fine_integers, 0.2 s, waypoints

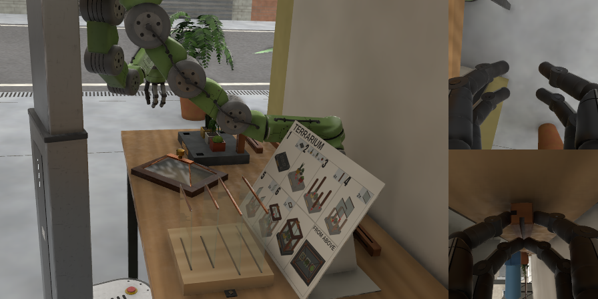R 549 -524 32, -20 -69 -69, 96 -28 0, 20, tips 18 -19 146, 18 17 146, -18 7 146, -18 -6 146. L 381 506 77, 0 0 -100, -5 100 0, 33, tips 18 25 146, 18 -24 147, -18 -24 147, -18 25 147. Base. Camera -373 -1434 672, 46 81 -36, 88 -47 6
54932,-52375,3196,20177,15210,-8578,1988,1848,-1852,14618,1842,1737,14585,-1842,658,14579,-1842,-562,14593,38092,50597,7706,778,-31391,54,3342,1842,2501,14638,1842,-2441,14675,-1842,-2442,14675,-1842,2472,14674,0,0,0

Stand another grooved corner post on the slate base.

55303,-51259,6301,20242,15229,-8487,488,1848,-1332,14461,1842,962,14329,-1842,-40,14280,-1842,149,14290,38091,50593,7709,778,-31385,65,3413,1842,2553,14677,1842,-2473,14683,-1842,-2474,14683,-1842,2503,14682,2,4,-2
